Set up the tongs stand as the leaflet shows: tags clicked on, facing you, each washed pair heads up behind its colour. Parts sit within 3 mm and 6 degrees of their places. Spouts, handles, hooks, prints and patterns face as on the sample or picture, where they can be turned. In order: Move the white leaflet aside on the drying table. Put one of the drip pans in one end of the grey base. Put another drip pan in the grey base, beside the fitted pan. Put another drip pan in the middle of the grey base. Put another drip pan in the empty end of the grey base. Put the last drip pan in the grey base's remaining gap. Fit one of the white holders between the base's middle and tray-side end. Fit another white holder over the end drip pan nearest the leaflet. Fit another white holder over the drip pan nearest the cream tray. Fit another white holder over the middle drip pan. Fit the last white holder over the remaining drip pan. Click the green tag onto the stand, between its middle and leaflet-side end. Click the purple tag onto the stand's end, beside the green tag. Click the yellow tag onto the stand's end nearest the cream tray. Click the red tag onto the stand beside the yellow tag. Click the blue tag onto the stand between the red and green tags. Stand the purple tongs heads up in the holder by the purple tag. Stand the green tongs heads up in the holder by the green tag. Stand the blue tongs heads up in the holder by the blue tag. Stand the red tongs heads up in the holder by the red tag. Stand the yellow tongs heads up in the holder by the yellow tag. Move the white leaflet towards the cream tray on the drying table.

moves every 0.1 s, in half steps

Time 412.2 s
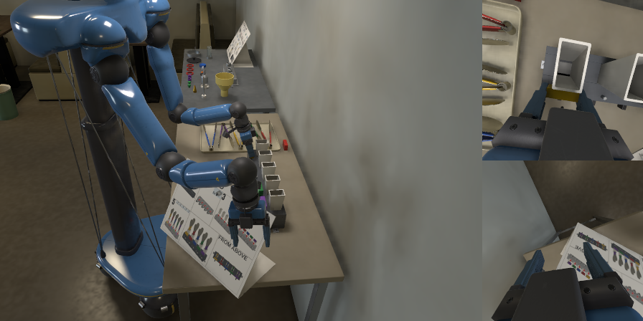C536 R514690408515598485402517513079e450666465 L521728580530595503509500400057e433695609

hold
hold
hold
hold
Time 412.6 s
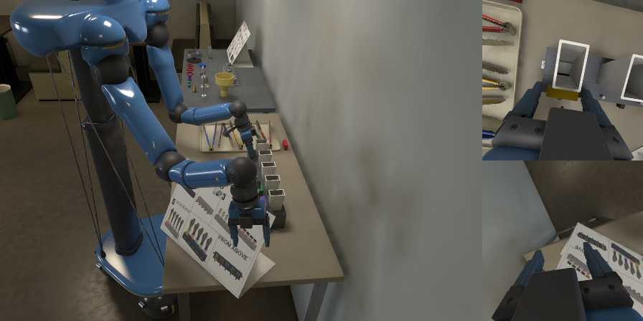C536 R513690408516598485402518513079e450666465 L521727580530595503509500400079e433694609

L500500500
L500492500
L500480502
L504462501498498498500
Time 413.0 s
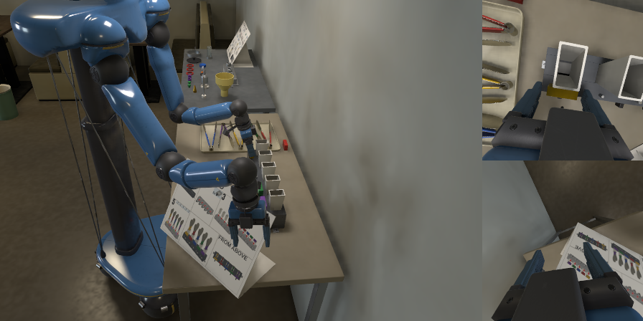C536 R514690408515598485402517513079e450666465 L521725580529596503509500400079e434694608

L515448504495498495500
L542440511491496489500
L565442522486494488500
L575456537489494493500
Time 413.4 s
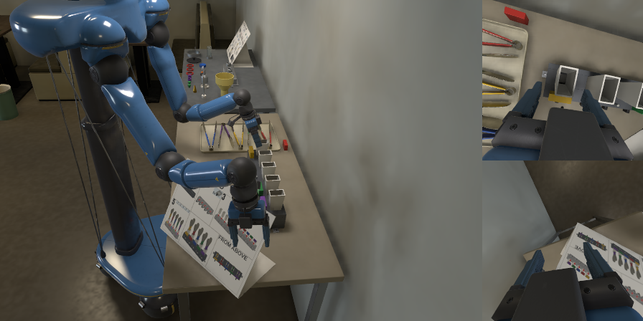C536 R513690408516598485402518513079e450666465 L529713583536593497512492401079e440692608

L575474551494496503500
L569496564500502512500
L560514571505504520500
L548526573507506523500
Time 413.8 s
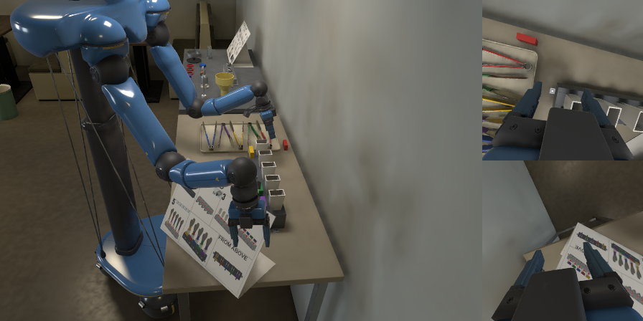C536 R514690408516598485402517513079e450666465 L545711596528596496513492401079e456686610

L537532570507508523500
L530530559507508519500
L522524546506506513500
L512516531505504509500
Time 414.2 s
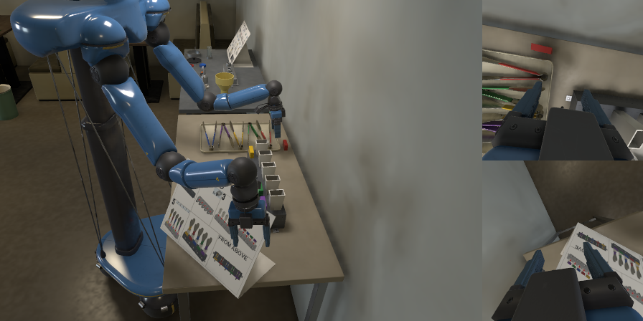C536 R514690408515598485402517513079e450666465 L552718609513599499508498400079e467680614

L506510517503502506500
L503504508
hold
hold
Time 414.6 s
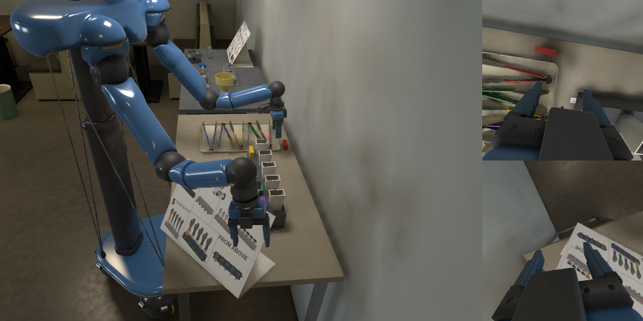C536 R514690408515598485402517513079e450666465 L553719612510599500507500400079e469678615

hold
R500508500e500510500 L500508500e500508500
R500524500e500526500 L500524500e500524500
R500540500e500538500 L498540500e500538500
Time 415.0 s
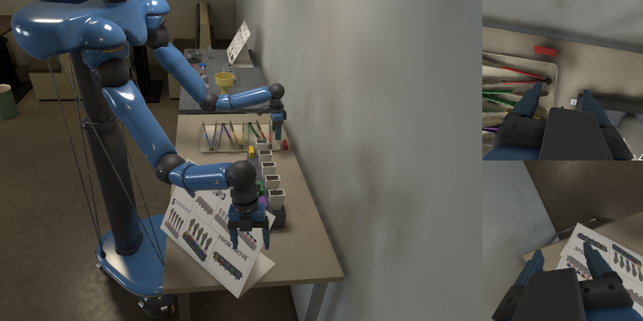C536 R513694408516598485402517513079e450669465 L553723612510599501507500400079e469681614

R500550500e498544502 L500548498e498542500
R500550500e498544502 L500550500e500542500
R500542500e500542500 L500542500e500540500
R500536500e500540500 L498538500e502540500
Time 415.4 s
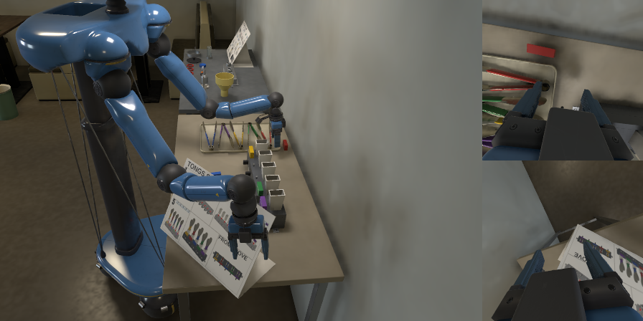C536 R514705408515598485402517513079e450678465 L553734611510599501507500400079e469690614

R498536500e500540500 L500536500e502538500
R500530500e502538498 L500530500e502538500
R500516500e504526498 L500516500e504528499
hold
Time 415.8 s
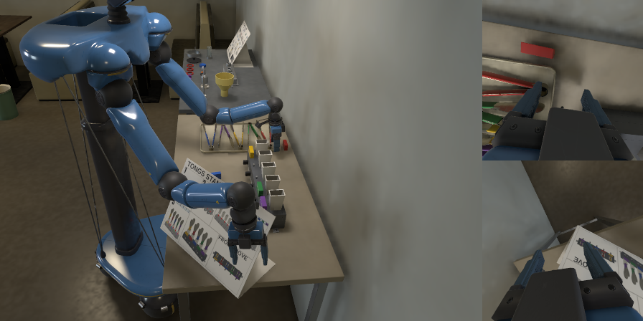C536 R514710408516598485402518513079e450686465 L553739611510599501507500400079e469698614

hold
hold
hold
L507498507500500502500
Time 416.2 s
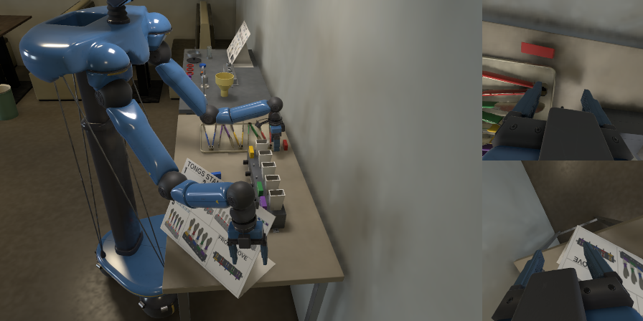C536 R514710408516598485402518513079e450686465 L553739612510600501507500400079e469698614

L516494518501500504500
L533490534501502506500
L547488548499502508500
L553486554499502508500
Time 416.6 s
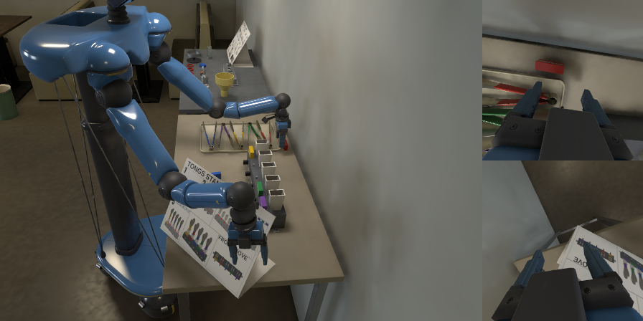C536 R514710408516598485402517513079e450686465 L561737620505600500506500400079e478691617

L553490552501502508500
L537502538501500508500
L521512522499500506500
L507516509
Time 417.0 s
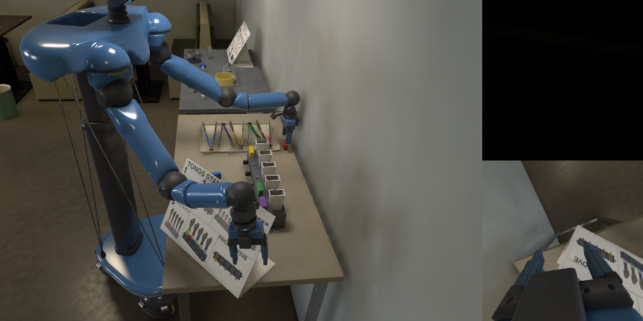C536 R514710408515598485402517513079e450686465 L569738627499600500505500400079e489677622

L502510502
L500506500
hold
hold
hold
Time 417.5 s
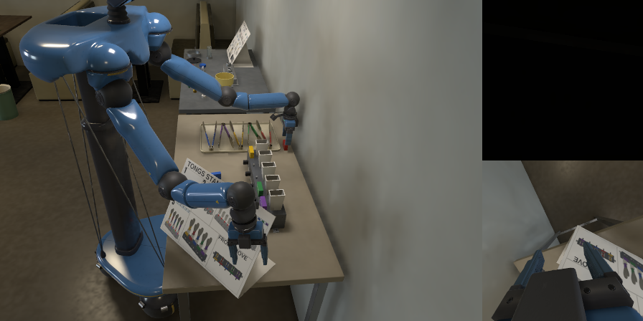C536 R514710408515598485402517513079e450686465 L569739627499600500505500400079e489677622

L500504500
L500512500500500498500
L500524500
L500532500
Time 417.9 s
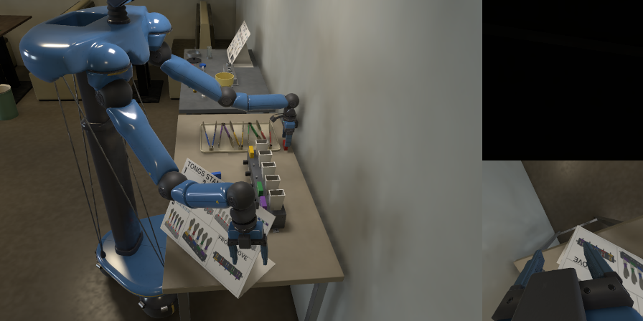C536 R514710408516598485402517513079e450686465 L569742627500600500505500400079e489677622

L500528500
L500522500
L500516500
L500510500
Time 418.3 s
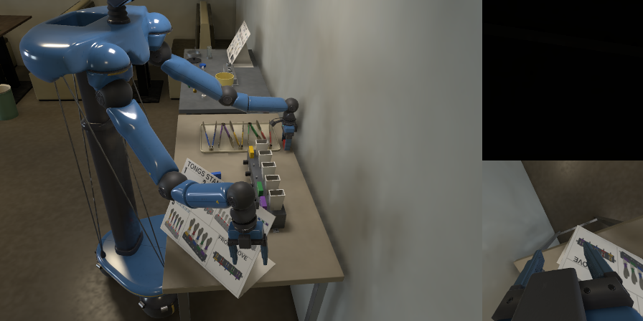C536 R514710408515598485402517513079e450686465 L569748627500600500505500400079e490676622

hold
hold
hold
hold
L498500500500500500460
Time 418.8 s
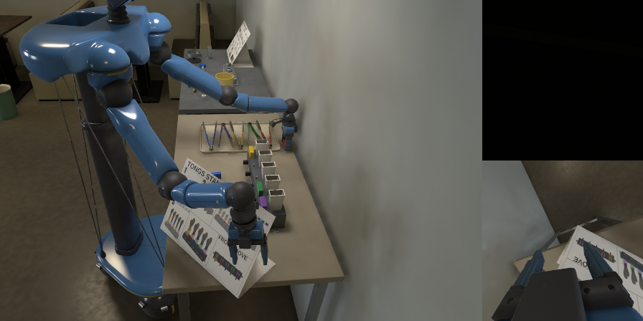C536 R514710408515598485402517513079e450686465 L569748627500600500505500400079e490676622

L498500500500500500460
L500500500500500500460
hold
L500498500
